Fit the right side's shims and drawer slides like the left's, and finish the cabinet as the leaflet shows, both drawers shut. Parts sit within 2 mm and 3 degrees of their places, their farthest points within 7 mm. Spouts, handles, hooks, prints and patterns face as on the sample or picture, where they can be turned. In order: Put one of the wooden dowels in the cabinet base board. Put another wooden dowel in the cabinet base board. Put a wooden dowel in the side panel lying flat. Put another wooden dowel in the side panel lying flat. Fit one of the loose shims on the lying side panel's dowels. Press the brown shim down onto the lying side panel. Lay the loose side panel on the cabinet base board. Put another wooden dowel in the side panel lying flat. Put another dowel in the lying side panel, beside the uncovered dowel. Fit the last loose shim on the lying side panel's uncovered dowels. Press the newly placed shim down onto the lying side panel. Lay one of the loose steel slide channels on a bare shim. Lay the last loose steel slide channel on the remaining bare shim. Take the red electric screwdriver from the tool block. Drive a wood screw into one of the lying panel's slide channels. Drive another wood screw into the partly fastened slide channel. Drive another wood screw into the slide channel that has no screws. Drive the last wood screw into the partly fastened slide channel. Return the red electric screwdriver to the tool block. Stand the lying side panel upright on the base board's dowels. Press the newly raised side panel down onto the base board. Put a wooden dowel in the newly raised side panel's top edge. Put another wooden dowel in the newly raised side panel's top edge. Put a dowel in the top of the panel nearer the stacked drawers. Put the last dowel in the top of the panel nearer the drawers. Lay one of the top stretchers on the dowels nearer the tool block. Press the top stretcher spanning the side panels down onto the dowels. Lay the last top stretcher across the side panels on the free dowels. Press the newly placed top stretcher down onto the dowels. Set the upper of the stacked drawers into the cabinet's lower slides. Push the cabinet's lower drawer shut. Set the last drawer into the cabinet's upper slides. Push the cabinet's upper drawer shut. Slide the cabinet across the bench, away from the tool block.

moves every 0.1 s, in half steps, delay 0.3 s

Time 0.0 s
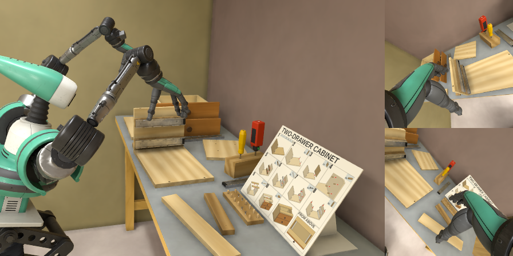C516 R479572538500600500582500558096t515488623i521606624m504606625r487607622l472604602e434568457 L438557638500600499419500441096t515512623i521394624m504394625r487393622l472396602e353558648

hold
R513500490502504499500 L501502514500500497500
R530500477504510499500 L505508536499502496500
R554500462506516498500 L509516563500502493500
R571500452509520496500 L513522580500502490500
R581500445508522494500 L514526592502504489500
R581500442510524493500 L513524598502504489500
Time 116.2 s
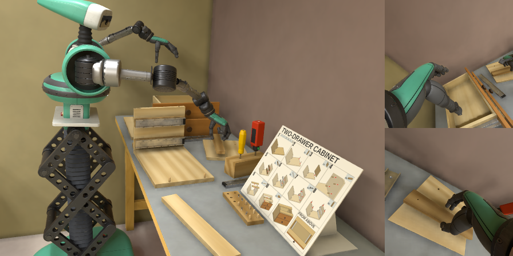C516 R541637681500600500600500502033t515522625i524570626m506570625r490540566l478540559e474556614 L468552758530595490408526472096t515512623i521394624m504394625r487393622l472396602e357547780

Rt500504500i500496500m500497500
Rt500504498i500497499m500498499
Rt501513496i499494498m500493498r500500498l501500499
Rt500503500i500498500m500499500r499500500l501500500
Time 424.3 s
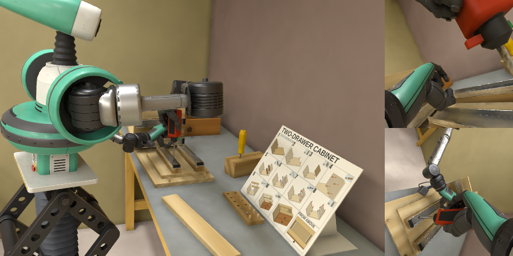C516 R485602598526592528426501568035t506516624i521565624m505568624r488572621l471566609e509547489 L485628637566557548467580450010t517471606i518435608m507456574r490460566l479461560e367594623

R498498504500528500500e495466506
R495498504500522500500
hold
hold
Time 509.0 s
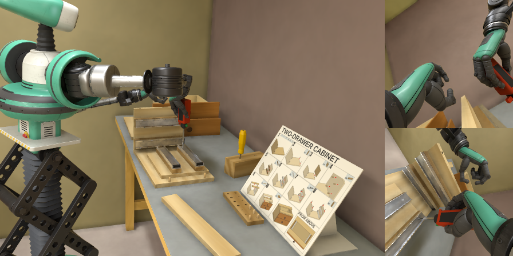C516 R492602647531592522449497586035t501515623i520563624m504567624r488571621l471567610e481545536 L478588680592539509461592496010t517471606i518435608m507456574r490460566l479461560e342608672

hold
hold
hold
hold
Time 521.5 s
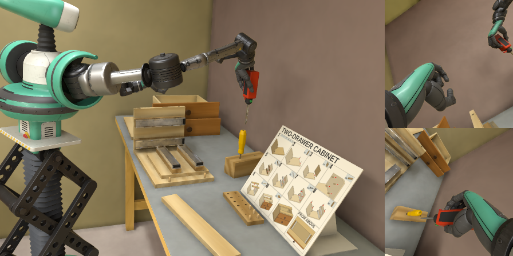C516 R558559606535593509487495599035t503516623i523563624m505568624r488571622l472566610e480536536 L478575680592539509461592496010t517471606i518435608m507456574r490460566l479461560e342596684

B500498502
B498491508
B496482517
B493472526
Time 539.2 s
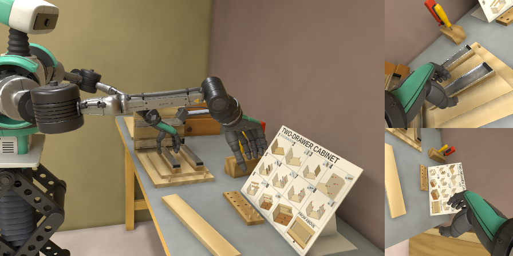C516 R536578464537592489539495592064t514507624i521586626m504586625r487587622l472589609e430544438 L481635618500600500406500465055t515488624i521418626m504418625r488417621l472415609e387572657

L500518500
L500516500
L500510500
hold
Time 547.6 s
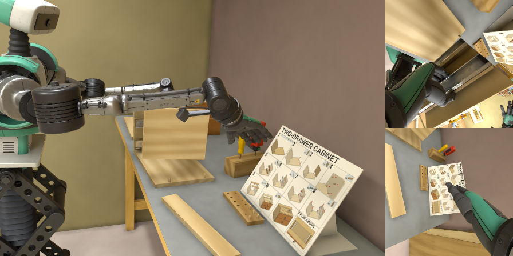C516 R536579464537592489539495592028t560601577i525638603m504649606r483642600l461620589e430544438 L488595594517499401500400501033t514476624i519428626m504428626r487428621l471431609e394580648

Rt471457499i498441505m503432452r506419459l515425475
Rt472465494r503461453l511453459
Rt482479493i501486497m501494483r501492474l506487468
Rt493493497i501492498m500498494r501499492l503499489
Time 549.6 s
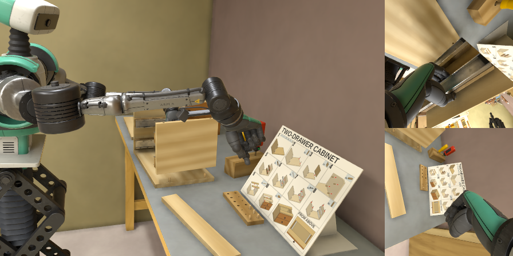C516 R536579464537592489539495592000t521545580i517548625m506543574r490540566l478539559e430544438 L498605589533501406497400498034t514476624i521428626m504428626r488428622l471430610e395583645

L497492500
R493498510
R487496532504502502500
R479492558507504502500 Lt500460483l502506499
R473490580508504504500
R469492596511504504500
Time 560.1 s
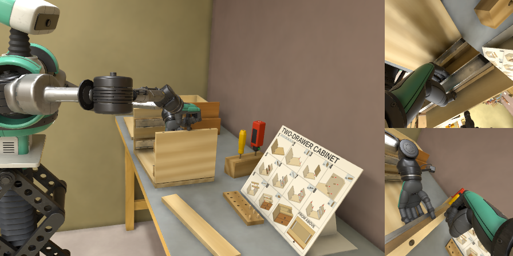C516 R502596581521595524561468572000t521544580i517547624m506543574r490540566l478539559e451543472 L498615590533500406497400499034t516476624i521428626m504428626r487428622l472431609e395587643

Ri500501500 Lt499489498i500508499m500505499r500502500l500501500
Lt500501500i500499500m500499500r500499500l500499500
Lt500501500i500499500m500499500r500499500l500498500
Lt500502500i500499500m500499500r500499500l500498500
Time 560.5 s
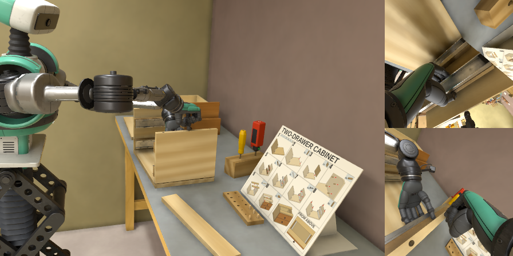C516 R502595581521595524561468572000t521544580i517549625m506543574r490540566l478539559e451543473 L498615590533500406497400499034t516477624i521428626m504428626r487428622l472431609e395587643

Lt500503500m500500499r500499500l500499500
Lt500507499i500497499m500497499r500496499l500494500
Lt500511500i500493499m500491499r500491499l499491500
L497500500501500502500i500491499m500489499r501489499l500488499
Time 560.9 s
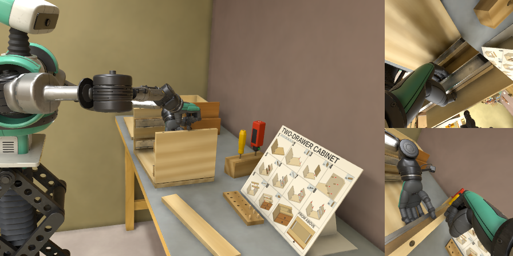C516 R502595581521595524561468572000t521544580i517548624m506543574r490540566l478539559e451543473 L498614590533500406497400499040t516478624i521423626m504423626r487424622l472427609e395586643

L497502500i500495499m500494499r500494500l501493500
Li500501500m500501500r500500501l501497500
Lm500505500r500504500
Lt499500500r500503500l500501500
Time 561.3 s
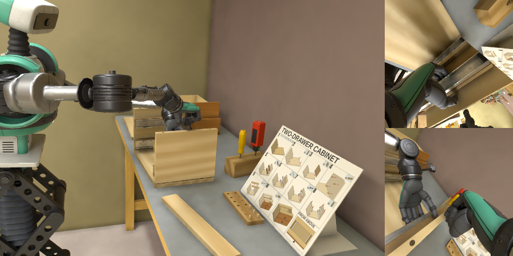C516 R501595581522595524561468572000t521544580i517548624m506543574r490540566l478539559e451543473 L497614589533500406497400499060t516489624i521414625m504413625r488413621l472415609e395586643

Li500501500m500502500
hold
Lt500499500
hold
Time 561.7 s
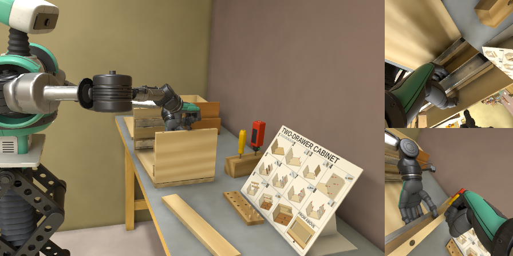C516 R502595581522595524561468572000t521544580i517548624m506543574r490540566l478539559e451543473 L497614590533500406498400499057t515489624i521417625m504418625r487417622l473415609e395586643

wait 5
L503500500
hold
hold
hold
L491500522
L484500542
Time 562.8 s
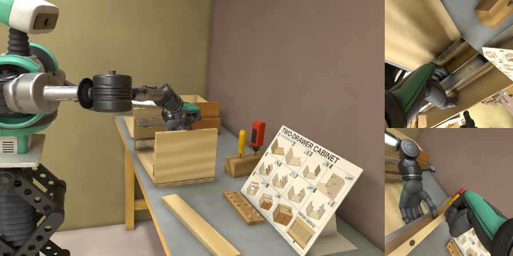C516 R502595581522595524561468572000t521544580i517548624m506543574r490540566l478539559e451543473 L498614590533500406498400499056t515489624i521417625m504418625r487417622l473415609e395586643

L481500554
L482498546
L490498530
hold
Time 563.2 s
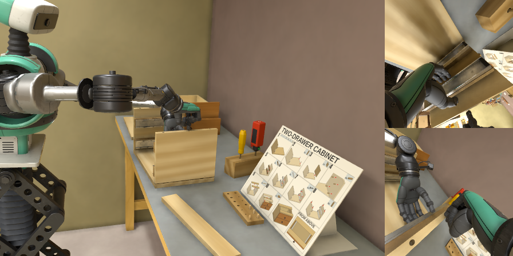C516 R502595581522595524561468572000t521544580i517548624m506543574r490540566l478539559e451543473 L495614596533500406498400499056t515489624i521417625m504418625r487417622l473415609e392586645

hold
hold
R497490500
R490482497
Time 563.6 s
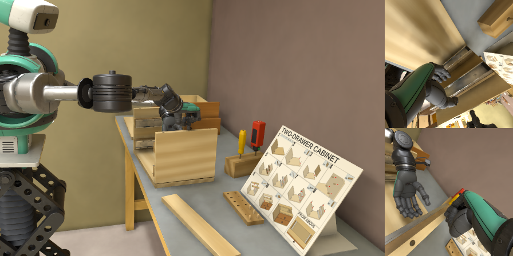C516 R502595581522595524561468572000t521544580i517548624m506543574r490540566l478539559e451543473 L494614600533500406498400499056t515489624i521417625m504418625r487417622l473415609e391586647

R466484488
R439492475
R426498468
R430500470e486504461
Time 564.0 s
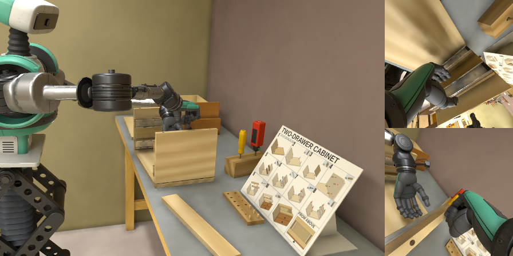C516 R497593580522595524561467572000t521544580i517548624m506543574r490540566l478539559e450542470 L494614600533500406498400499056t515489624i521417625m504418625r487417622l473415609e391586647

R454508482e492504479
R481516494e498506494
R496522501e501508502
R500526503e502510503
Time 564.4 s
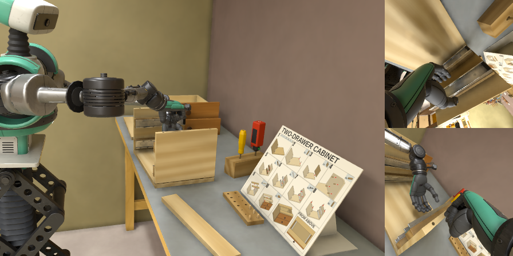C516 R485594575522594524561467572000t521544580i517548624m506543574r490540566l478539559e448543462 L494614600533500406498400499056t515489624i521417625m504418625r487417622l473415609e391586647

R500524500
R499530498i499504501
hold
R503528500i499504502
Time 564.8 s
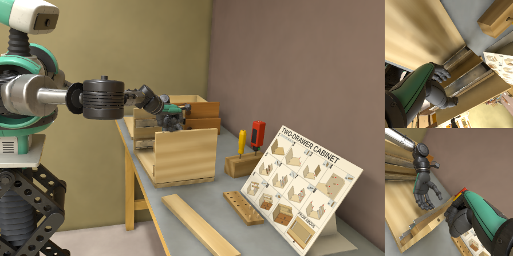C516 R485596575522594525561466572000t521544580i517548624m506543574r490540566l478539559e448545463 L494614600533500406497400499056t515489624i521417625m504418625r487417622l473415609e391586647

Ri500498500
hold
hold
R500500500 L502500503
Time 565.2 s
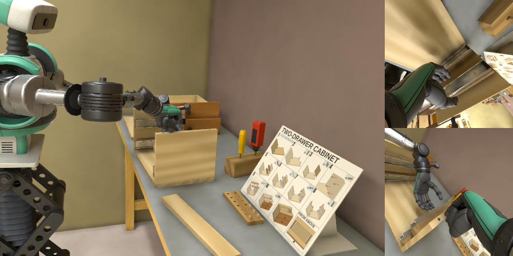C516 R485597575523594526561466572000t521544580i517548625m506543574r490540566l478539559e448545462 L494614600533500406497400499056t515489624i521417625m504418625r487417622l473415609e391586647

R501478502
R528474514
R558484524
R574496529e516488548
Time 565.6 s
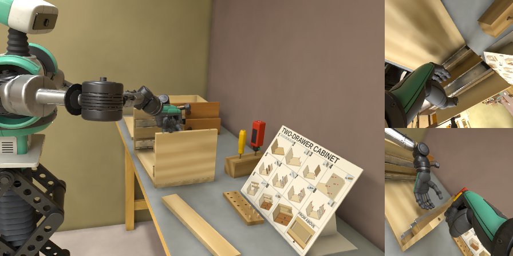C516 R485596575522595525561467572000t521544580i517548625m506543574r490540566l478539559e448544462 L494614600533500406498400499056t515489624i521417625m504418625r487417622l473415609e391586647

R581500532e514486549
R584500532
R584500532
R580502530
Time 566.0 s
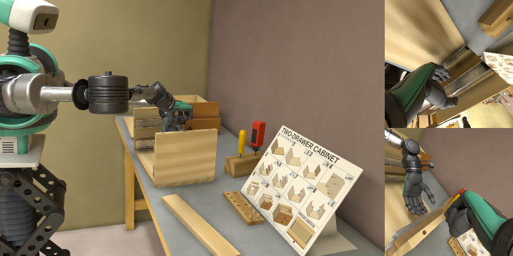C516 R501594581521595524561468572000t521544580i517548624m506543574r490540566l478539559e450542471 L494614600533500406497400499056t515489624i521417625m504418625r487417622l473415609e391586647

R573502528502502499500
R548506517
R518512507
R502520499
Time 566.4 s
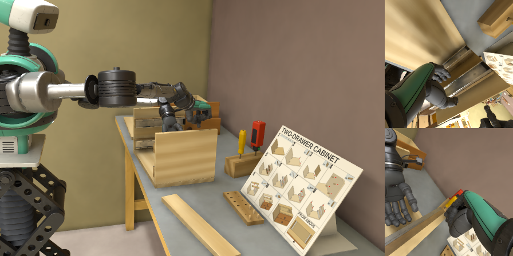C516 R515594586521595524561468572000t521544580i517548624m506543574r490540566l478539559e453542483 L494614600533500406498400499056t515489624i521417625m504418625r487417622l473415609e391586647

R499524498500500500500
R499524498
R499532498e502508506
R500532500
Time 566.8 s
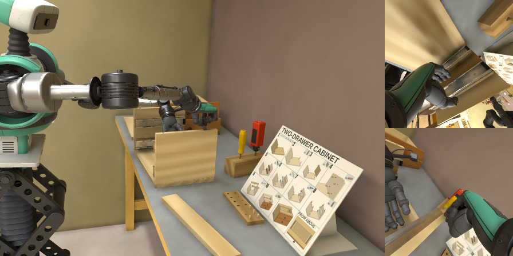C516 R518596587522594525561467572000t521544580i517548625m506543574r490540566l478539559e453544485 L494614600533500406497400499056t515489624i521417625m504418625r487417622l473415609e391586647

hold
hold
R500512500
R499498498
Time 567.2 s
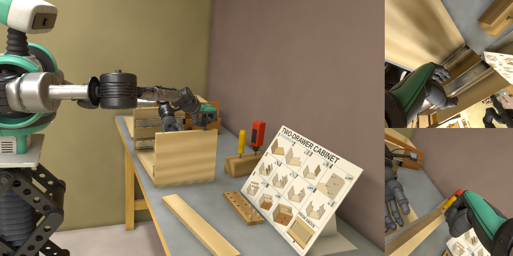C516 R517596587523594526561465571000t521544580i517549625m506543574r490540566l478539559e453544485 L493614600533500406497400499056t515489624i521417625m504418625r487417622l473415609e391586647

R500494500
Ri501497499
hold
Ri500501500
R499494498 L499496498
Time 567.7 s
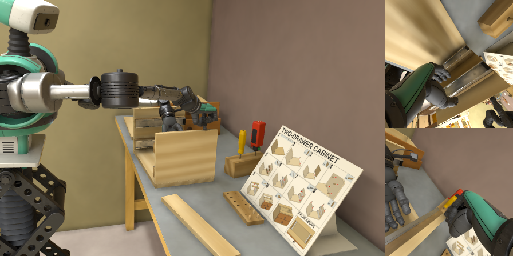C516 R518596587521595524562468572000t521544580i517547624m506543574r490540566l478539559e453543485 L494614601533500406498400499056t515489624i521417625m504418625r487417622l473415609e391586647

R502480496 L500480500
R507468490497502500500 L500456500
R525482466492508499500 L500432500
R541504442488512497500e496488485 L499416498
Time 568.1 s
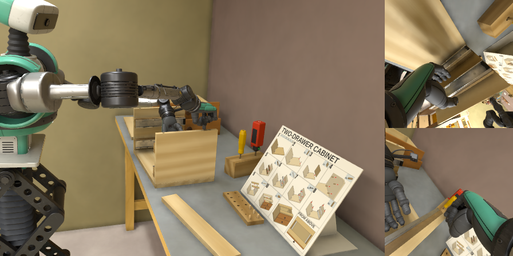C516 R517594587521595524562468572000t521544580i517548624m506543574r490540566l478539559e453542484 L494613600533500406498400499056t515489624i521417625m504418625r487417622l473415609e391586647

R554522425485516496500 L500408500
R559524421483516498500 L502402499e511460514
R559526421482516499500 L502400499
R557524420480516497500 L500400500
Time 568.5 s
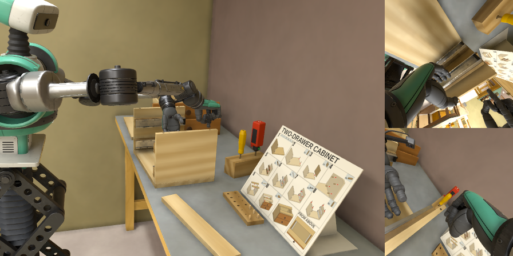C516 R523593578524596517565471570000t521544580i517548624m506543574r490540566l478539559e453540482 L494599600533500406497400499056t515489624i521417625m504418625r487417622l473415609e392580650

R556524421480518497500 L498404501
R557522423483518498500e502506503 L500412500
R559524421483516500500e502506509 L500426500
R559524421483516500500e501508512 L500442500
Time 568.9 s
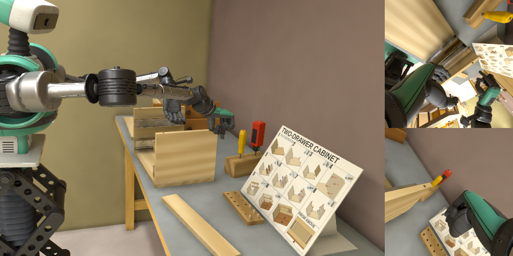C516 R535598561526596502573479565000t521544580i517548624m506543574r490540566l478539559e453542480 L494579600533500406498400499056t515489624i521417625m504418625r487417622l473415609e394572652

R558522424482516499500 L500464500
R555524427483516500500
R548520437486514501500
R537516450488512501500 L500500500
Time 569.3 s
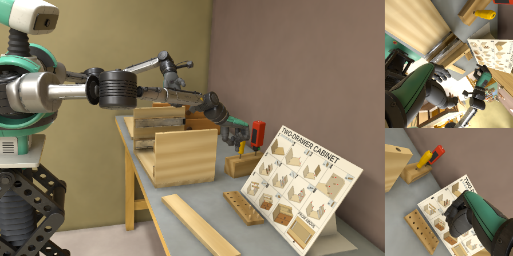C516 R548603542525596485581487557000t521544580i517548624m506543574r490540566l478539559e453544482 L494564600533500406497400499056t515489624i521417625m504418625r487417622l473415609e397567652

R520508473
R507502490497502500500
hold
hold
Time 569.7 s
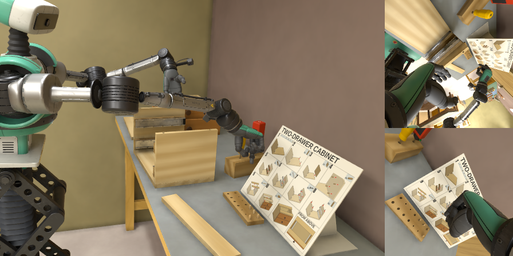C516 R556607531522595476586493551000t521544580i517548624m506543574r490540566l478539559e454548487 L494564600533500406498400499056t515489624i521417625m504418625r487417622l473415609e397567652

hold
hold
hold
R501500502
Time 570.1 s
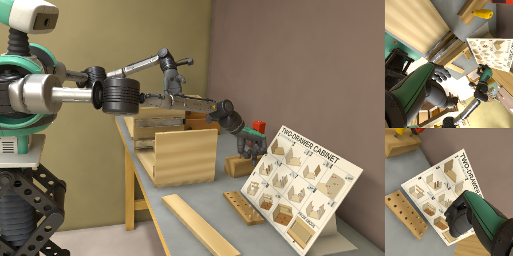C516 R556607531523594476586493551000t521544580i517548624m506543574r490540566l478539559e454548487 L494564600533500406497400499056t515489624i521417625m504418625r487417622l473415609e397567652

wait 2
R502498499
hold
R500504500 L500504500
R498518501e503536490 L500516500e506528495
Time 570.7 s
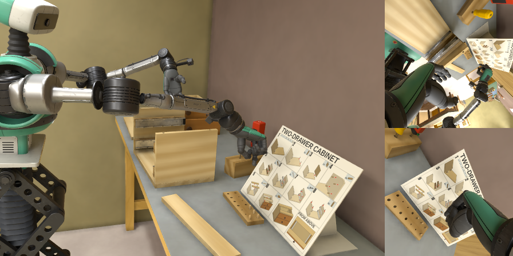C516 R556607531523594476586493551000t521544580i517548624m506543574r490540566l478539559e454548488 L494564600533500406497400499056t515489624i521417625m504418625r487417622l473415609e397567652

R500536500e506570481 L502534499e511556492
R500554497e507594480 L502552499500500503500e513574490
R503556498e506590485 L504554502e510572493
R502548499e506576488 L503546500e509564496
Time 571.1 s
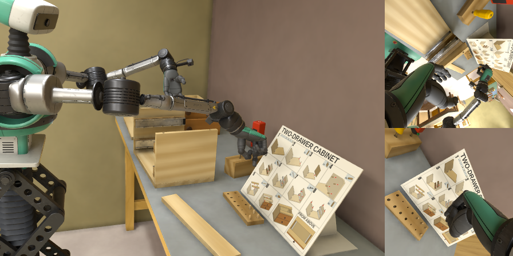C516 R556609531523594476586493551000t521544580i517548624m506543574r490540566l478539559e454555486 L494566600533500406497400499056t515489624i521417625m504418625r487417622l473415609e398573651

R500544500e507570490 L500544500e509562498
R500540500500500500500e507570490 L497540500e509562498
R499542498e507574490 L497542500e507562500
R500536497e506570488 L499538498e510558500
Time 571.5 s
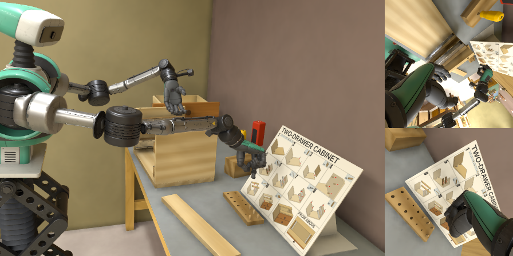C516 R557621531522594476586493551000t521544580i517548624m506543574r490540566l478539559e456572483 L494577600533501406499400499056t515489624i521417625m504418625r487417622l473415609e399587649

R500536497e504574489 L500536500e510558500
R500528500e506576491 L499528498e513558498
R500514500500502497500e504568495 L497516500e513548498
R499498498e500540500 L497500500500500497500e509524496
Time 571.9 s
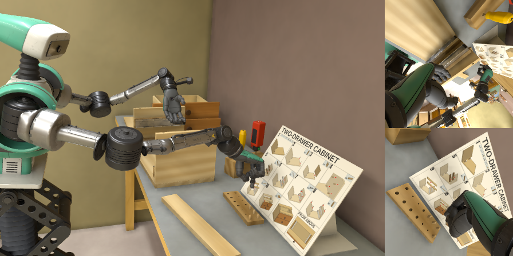C516 R557630531522594475586493551000t521544580i517548624m506543574r490540566l478539559e457587481 L494587600533501406499400499056t515489624i521417625m504418625r487417622l473415609e401599649

R499492498e498512501
hold
hold
hold
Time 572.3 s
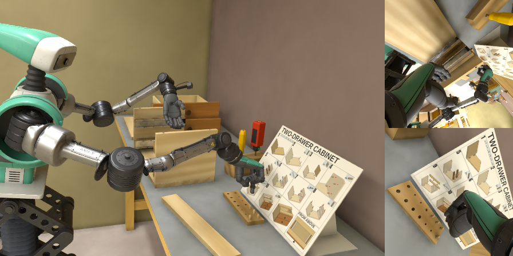C516 R557631531523594476586492551000t521544580i517548624m506543574r490540566l478539559e457596480 L494588600533500406497400499056t515489624i521417625m504418625r487417622l473415609e403605649

Rt500500501
Rt499499515i498513503
Rt497483537i497535504
Rt495455541i498549500l501500500
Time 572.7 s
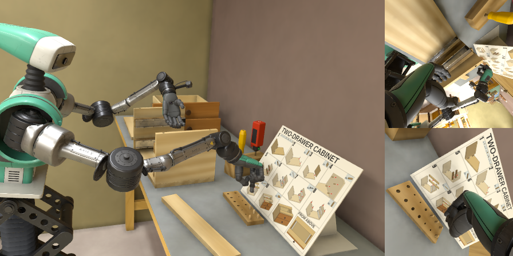C516 R556632531523594475586492551000t521544580i517548624m506543574r490540566l478539559e457596480 L494589600533500406498400499056t515489624i521417625m504418625r487417622l473415609e403606649

Rt495450526i499542496
Rt497461505i501524495
Rt499482497
hold
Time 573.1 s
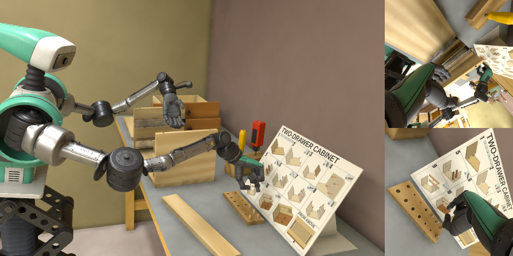C516 R556632531523594475586492551036t517516624i515590628m506543574r490540566l478539559e457596480 L494589600533500406498400499056t515489624i521417625m504418625r487417622l473415609e403606649

Ri500503499
Rt500499500
hold
hold
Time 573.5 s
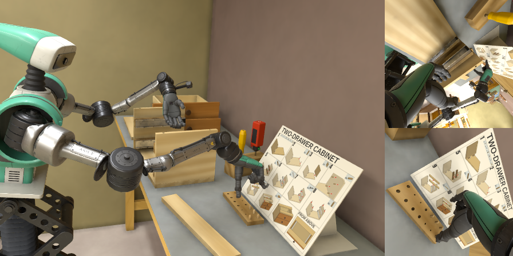C516 R556632531523594475586492551069t515488623i516602625m506543574r490540566l478539559e457596480 L494589600533500406498400499056t515489624i521417625m504418625r487417622l473415609e403606649

R500476500t500508502i500498501
R500450500t500513501i500492501
R500422500500498500500t500516501i500488501
R500424500t500512500i500487500
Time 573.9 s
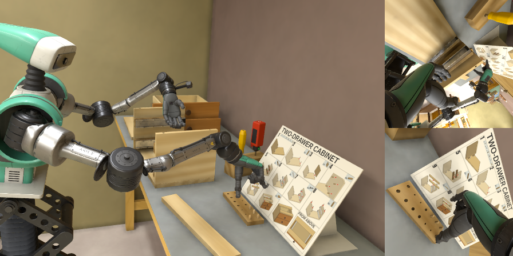C516 R556632531523594475586492551071t515488623i515605624m506543574r490540566l478539559e457596481 L494589600533500406498400499056t515489624i521417625m504418625r487417622l473415609e403606649

R500474503t500512500i500488500
R498542504t500512500i500488500
R498586501500500503500t500512500i500488500
R500592500t500510500i500488500
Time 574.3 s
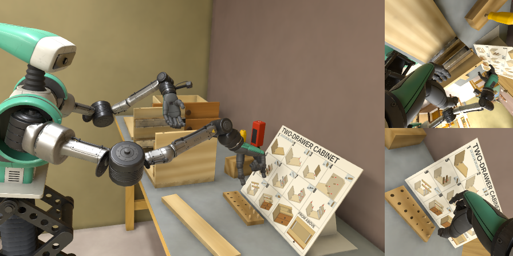C516 R556618531523594476585492552046t515506624i515590625m506543574r490540566l478539559e458591481 L494589600533500406498400499056t515489624i521417625m504418625r487417622l473415609e403606649

R498582501t500509500i500488500
R497564500t500508500i500488500
R499534498t500509500i500493500
R499512498t500503500i500495500
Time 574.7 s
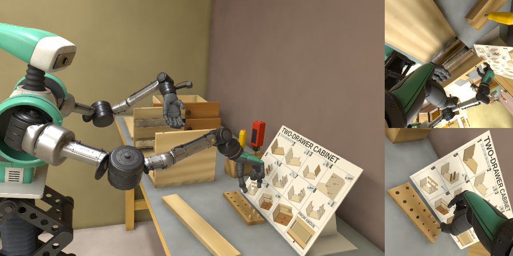C516 R556636532522594475585493552022t515521624i516572625m506543574r490540566l478539559e457598482 L494589600533500406498400499056t515489624i521417625m504418625r487417622l473415609e403606649

Rt500504500i500497500
Rt500502499i500497499
Rt500502500i500498500
Rt500502499i500497499
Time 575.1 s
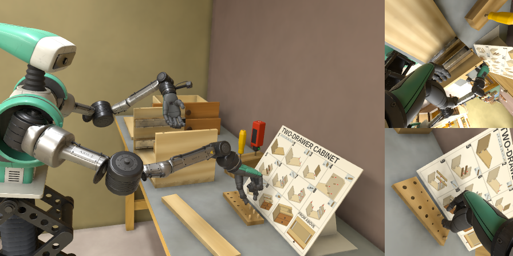C516 R556640531522594476585493552011t515528625i516564626m506543574r490540566l478539559e456600482 L494589600533500406498400499056t515489624i521417625m504418625r487417622l473415609e403606649

Rt500506499i500494499m500501498r500501498l501501498
Rt499500500i499500500m500501500r500501500l501500500
Rt500503499i500497499m500500499r500500499l501500500
Rt500498501i500503501m500500501r500500501l500500501
Rm500500501
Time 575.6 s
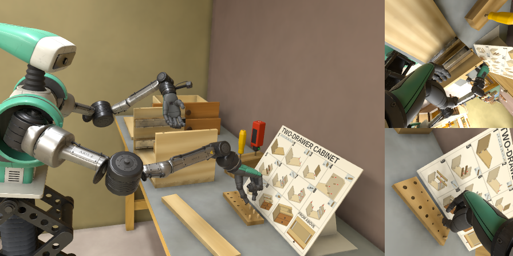C516 R556640531522594476585493552004t515533624i516559625m506544573r490540565l479539558e456600482 L494589600533500406498400499056t515489624i521417625m504418625r487417622l473415609e403606649

R500502500
R500510500
R501520502
R501522502
R498520501499498498500
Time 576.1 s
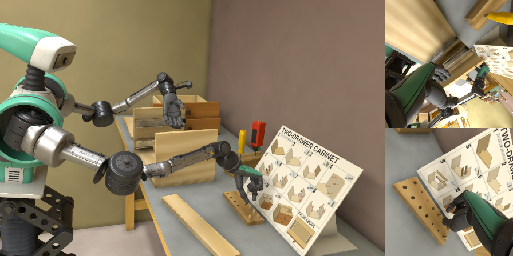C516 R556641531522594476585493552007t515531624i516562626m506544574r490540566l479539559e456600482 L494589600533500406498400499056t515489624i521417625m504418625r487417622l473415609e403606649

R497516500
R499514498
R500508500
hold
